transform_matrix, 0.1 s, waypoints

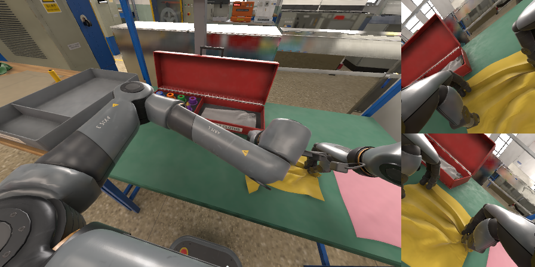R 434 -272 29, 0 1 -100, 100 8 0, 0, tips 18 38 123, 24 52 125, 6 49 125, -14 43 57. L 442 -101 29, 0 0 -100, -100 -10 0, 51, tips 17 -13 124, 27 -80 125, 6 -80 124, -13 -40 66. Base. Head 14 46. Camera 128 20 419, 68 17 -72, 25 -97 0
right matrix: -0.080 0.997 -0.003 0.434 0.997 0.080 0.010 -0.272 0.011 -0.002 -1.000 0.029; gripper: 0.000; thumb: 0.018 0.038 0.123; index: 0.024 0.052 0.125; middle: 0.006 0.049 0.125; ring: -0.014 0.043 0.057
left matrix: 0.098 -0.995 -0.002 0.442 -0.995 -0.098 0.000 -0.101 0.000 0.002 -1.000 0.029; gripper: 0.051; thumb: 0.017 -0.013 0.124; index: 0.027 -0.080 0.125; middle: 0.006 -0.080 0.124; ring: -0.013 -0.040 0.066
base: 0.000 0.000 0.000
head: 0.249 0.798

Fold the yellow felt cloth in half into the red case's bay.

right matrix: -0.078 0.997 -0.019 0.434 0.997 0.078 0.007 -0.272 0.009 -0.018 -1.000 0.030; thumb: 0.023 0.075 0.103; index: 0.022 0.030 0.114; middle: 0.006 0.030 0.112; ring: -0.013 0.042 0.057
left matrix: 0.098 -0.995 -0.002 0.442 -0.995 -0.098 0.000 -0.101 0.000 0.002 -1.000 0.023; gripper: 0.053; index: 0.027 -0.082 0.125; middle: 0.006 -0.081 0.125
base: 0.000 0.000 0.001
head: 0.256 0.794
